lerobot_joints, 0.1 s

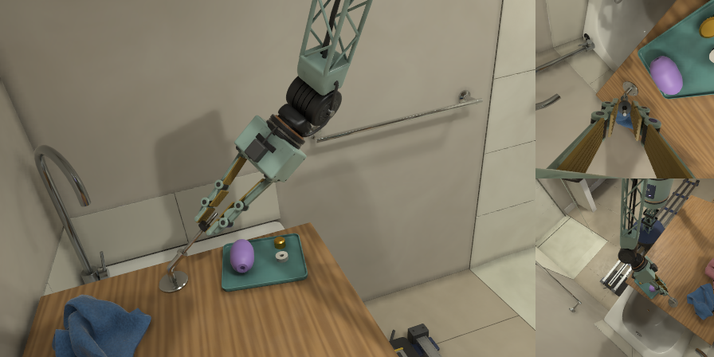R joints -20 62 91 85 46 -3, 823 554 138, -1 76 -64, -77 -42 -49, 28. Torso joints 239. Base. Camera 46 563 638, 86 -16 -48, -26 -96 -14
{"j1.pos": -20.4, "j2.pos": 61.8, "j3.pos": 91.1, "j4.pos": 85.0, "j5.pos": 46.2, "j6.pos": -3.1, "grip.pos": 16, "t1.pos": 239.4, "forward.pos": 0.0, "left.pos": 0.0, "turn_left.pos": 0.0}

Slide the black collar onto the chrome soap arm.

{"j1.pos": -22.3, "j2.pos": 64.0, "j3.pos": 89.4, "j4.pos": 88.0, "j5.pos": 45.0, "j6.pos": -4.2, "grip.pos": 0, "t1.pos": 239.4, "forward.pos": 0.1, "left.pos": 0.0, "turn_left.pos": 0.0}
